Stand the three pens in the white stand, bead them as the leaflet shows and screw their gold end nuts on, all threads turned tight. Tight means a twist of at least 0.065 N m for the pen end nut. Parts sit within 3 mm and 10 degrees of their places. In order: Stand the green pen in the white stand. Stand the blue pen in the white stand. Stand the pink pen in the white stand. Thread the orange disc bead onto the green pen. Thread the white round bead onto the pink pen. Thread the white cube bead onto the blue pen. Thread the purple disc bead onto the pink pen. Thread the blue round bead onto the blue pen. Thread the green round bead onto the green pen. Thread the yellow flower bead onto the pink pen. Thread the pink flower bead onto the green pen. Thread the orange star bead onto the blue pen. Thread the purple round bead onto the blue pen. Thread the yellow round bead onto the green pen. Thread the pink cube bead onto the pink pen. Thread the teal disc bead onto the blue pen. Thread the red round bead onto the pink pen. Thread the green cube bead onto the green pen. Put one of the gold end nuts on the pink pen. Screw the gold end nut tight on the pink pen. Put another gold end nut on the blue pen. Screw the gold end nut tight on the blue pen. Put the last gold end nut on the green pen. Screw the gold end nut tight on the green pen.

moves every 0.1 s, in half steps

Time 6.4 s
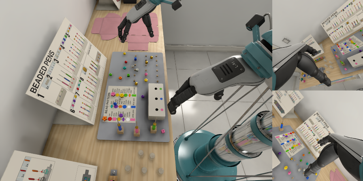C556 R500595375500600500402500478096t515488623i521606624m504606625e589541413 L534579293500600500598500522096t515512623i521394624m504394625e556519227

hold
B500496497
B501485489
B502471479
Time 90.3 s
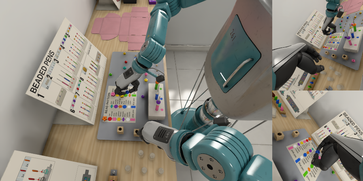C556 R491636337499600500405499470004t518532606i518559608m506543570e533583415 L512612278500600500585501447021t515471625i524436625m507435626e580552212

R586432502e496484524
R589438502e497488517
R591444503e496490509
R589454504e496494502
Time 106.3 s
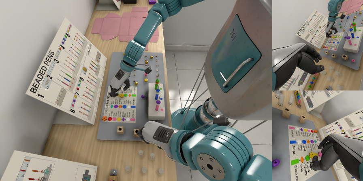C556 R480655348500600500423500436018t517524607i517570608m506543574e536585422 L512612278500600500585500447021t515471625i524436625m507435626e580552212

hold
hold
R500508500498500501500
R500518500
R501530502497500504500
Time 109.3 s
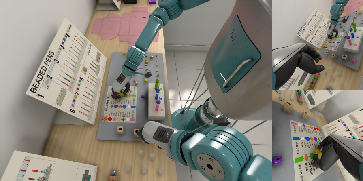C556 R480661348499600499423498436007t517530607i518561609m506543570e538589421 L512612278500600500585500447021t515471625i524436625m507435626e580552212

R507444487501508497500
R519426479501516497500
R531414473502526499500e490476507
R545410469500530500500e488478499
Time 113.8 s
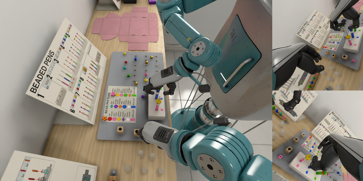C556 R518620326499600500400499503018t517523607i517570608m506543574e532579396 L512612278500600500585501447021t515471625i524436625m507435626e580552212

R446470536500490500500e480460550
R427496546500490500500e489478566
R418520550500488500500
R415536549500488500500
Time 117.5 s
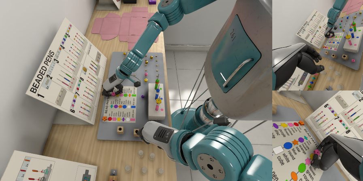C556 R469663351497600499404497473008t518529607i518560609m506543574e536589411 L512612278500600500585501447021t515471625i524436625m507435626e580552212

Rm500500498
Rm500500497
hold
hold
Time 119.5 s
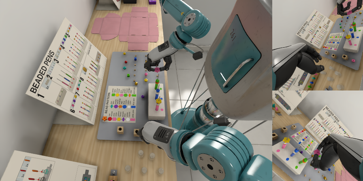C556 R520619352499600499400499496008t518529606i518560608m507543571e534578426 L512612278500600500585501447021t515471625i524436625m507435626e580552212

R521498501
R506500499
hold
hold
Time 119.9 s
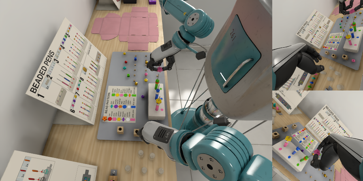C556 R522619352500600500400500497008t518529606i518560608m507543571e534579425 L512612278500600500585500447021t515471625i524436625m507435626e580552212

R500510500500504500500
R500522500500506500500
R500528500500506500500
R500528500500506500500
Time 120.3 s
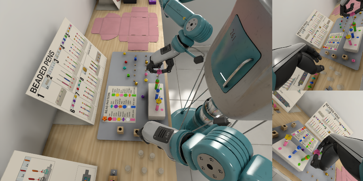C556 R522623352500600500400500501008t518529606i518560608m507543571e535581424 L512612278500600500585500447021t515471625i524436625m507435626e580552212

R500524500
R500524500
R498532501
R500542500
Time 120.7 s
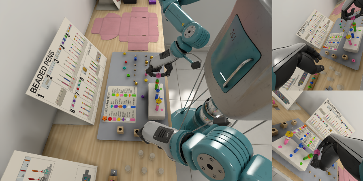C556 R522630352500600500400500502008t518529606i518560608m507543571e536584424 L512612278500600500585500447021t515471625i524436625m507435626e580552212

R500538500e505510502
R500528500t500501500m500500499
R500514500t500501500m500500499
Rt500499500i500501500m500500501
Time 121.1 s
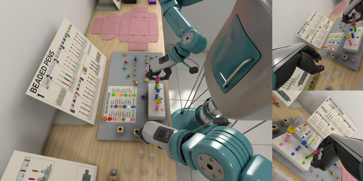C556 R522635352500600500400500502008t518529606i518560608m507543570e537586425 L512612278500600500585500447021t515471625i524436625m507435626e580552212

Rt500498500i500502500m500500501
Rt500497500i500502500
Rt500497500i500503500
Rt499494501i499508500m500500501
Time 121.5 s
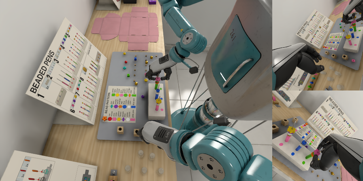C556 R522635352500600500400500502013t518526606i518563608m507543571e537586425 L512612278500600500585500447021t515471625i524436625m507435626e580552212

Rt499497500m500500502
Rm500500502
Rm500500502
Rt500501500
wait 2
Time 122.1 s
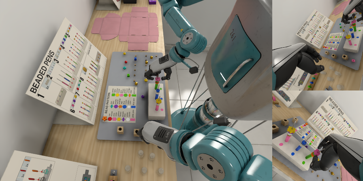C556 R522635352500600500400500502018t517524606i517570608m507543574e537586425 L512612278500600500585500447021t515471625i524436625m507435626e580552212

R500488500 L490506507500502500500t500505500i500495500m499496500
R500472500 L479514517500506500500
R498448501 L461526533500510500500e437498521
R495428503 L446536548500514500500
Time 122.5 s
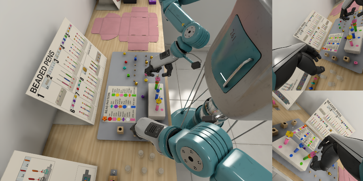C556 R522627352500600500400500502018t517524607i517570608m507543574e536584425 L506616283500600500582500442029t515475625i524431625m506431626e573552214

R487418518e482452513 L430544557500516500500
R479418538e482428536 L426550562500518500500
R469434563502492499500e501426573 L422548564500520500500
R465454582500484500500e529442606 L422548564501520502500
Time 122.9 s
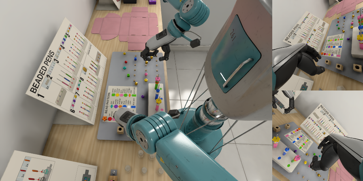C556 R516612362500600500400500498018t517524607i517570608m507543574e534571433 L490626296501600500573500432030t515476625i524431625m506431626e552554224

R470478596500474500500e558466625 L422552564499518503500
R478496603500466500500e585484629 L423556561499518503500
R488504605500462500500 L422558559501520502500
R501510605500462500500 L425562556501520502500
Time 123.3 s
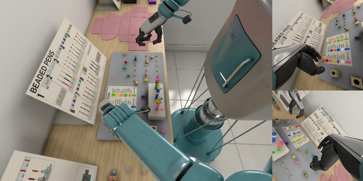C556 R512610384500600500404500474018t517524607i517570608m507543574e550565459 L473638309500600500562500422030t515476625i524431625m506431626e536560241

R513508597500466500500 L434564551501518502500
R520506584500470500500 L444560544501514502500
R521504559500476500500 L462548530501510502500
R515502535500486500500 L478532518
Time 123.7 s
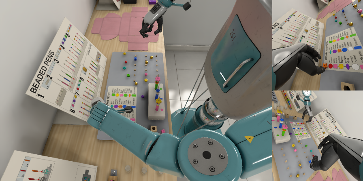C556 R516612399499600500411499455018t517524607i517570608m507543574e572560475 L463649318500600500555500416030t515476625i524431625m506431626e530573259

R508500516500494500500 L489516505
hold
L500500500500500500500
L500500500
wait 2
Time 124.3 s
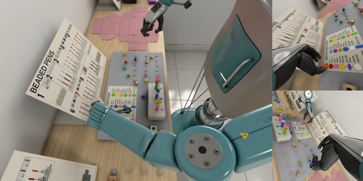C556 R517612400499600500411499454018t517524607i517570608m507543574e575559476 L462650318500600500555500416030t515476625i524431625m506431626e529575262

L500510500
L498520501
L498530501498502501500
L499536498
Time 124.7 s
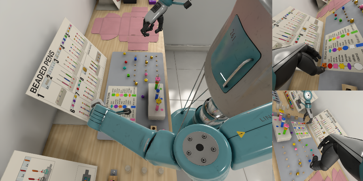C556 R517612400499600500411499454018t517524607i517570608m507543574e575559476 L462654318500600500554500416030t515476625i524431625m506431626e530577264

L499534498
L500522500
L500510500
hold
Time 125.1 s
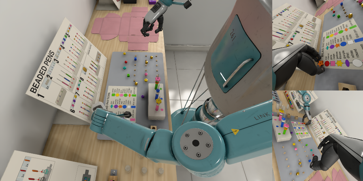C556 R517612400499600500411499454018t517524607i517570608m507543574e574559476 L462659318500600500554500416030t515476625i524431625m506431626e530581266

hold
Lt500496500i500503500m500504500
Lt500493500i500505500m500506500
Li500505500m500506500
L500502500t500495500i500505500m500506500
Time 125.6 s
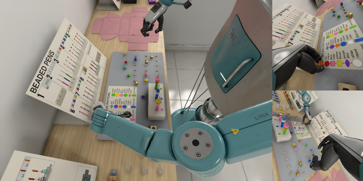C556 R517612400499600500411499454018t517524607i517570608m507543574e575559476 L462659318500600500554500416019t515470625i524436625m506437626e530581266

Lt500495500i500505500m500506500
Lt500495500i500505500m500506500
Lt500494500i500506500m500506500
Li500506500m500504499
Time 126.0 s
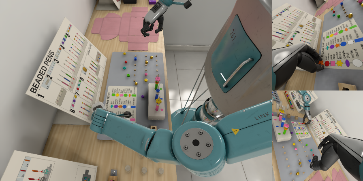C556 R517612400499600500411499454018t517524607i517570608m507543574e575559476 L462659318500600500554500416011t515468626i524442626m506443627e530581267

Lt500498499i500506500m500501499
Lt500493498i499501499m500503498
hold
hold
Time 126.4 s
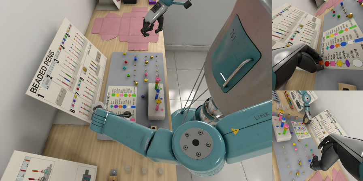C556 R517612400499600500411499454018t517524607i517570608m507543574e575559476 L462659318500600499554500416011t515468625i524442626m506443626e530581267

hold
L500490500
L501478502500498500500
L511456504500492500500e495456464
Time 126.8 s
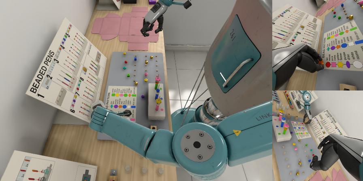C556 R517612400499600500411499454018t517524607i517570608m507543574e575559476 L462656318500600499555500416010t515467625i524442625m506443626e530579265

L525438505500484500500e494432447
L543428510500478500500
L559430515502476499500e505430444
L571428520501474497500e514450448
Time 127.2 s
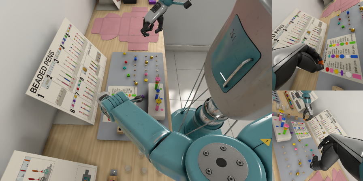C556 R517612400499600500411499454018t517524607i517570608m507543574e575559476 L472641320499600499567500426010t515467625i524442625m506443626e530564254

L577428524501472497500
L581430527502470499500
L584434529502470499500
L587440530500472500500
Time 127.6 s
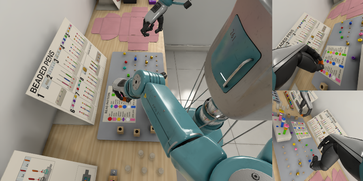C556 R517612400499600500411499454018t517524607i517570608m507543574e575559476 L489626326499600500581501442010t515467625i524442626m506443626e533559245

L589446529499472498500
L592454532499472498500e488492520
L597460536499472498500e478492536
L592470536499472498500e471500550
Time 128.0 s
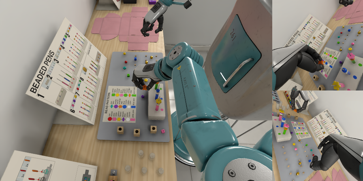C556 R517612400499600500411499454018t517524607i517570608m507543574e575559476 L507617332499600500590501457010t515467625i524442626m506443626e531558248

L584480534499476498500e472508559
L565490528499482498500e476510555
L543498519499488498500e485508541
L521502510499494498500
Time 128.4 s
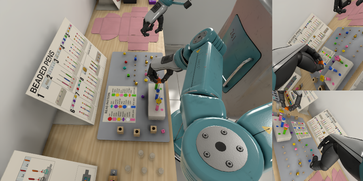C556 R517612401499600500411499454018t517524607i517570608m507543574e575559476 L521614338499600500596501471010t515467625i524442625m506443626e527559259

hold
hold
hold
hold
L503506501500504500500
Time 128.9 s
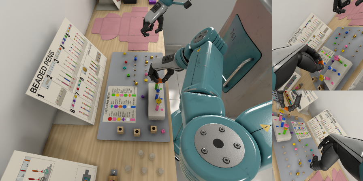C556 R517612400499600500411499454018t517524607i517570608m507543574e574559476 L521615338500600500596500471010t515467625i524442625m506443626e526560260

L503516501500506500500
L502524499500508500500
L500526500500508500500
L500524500
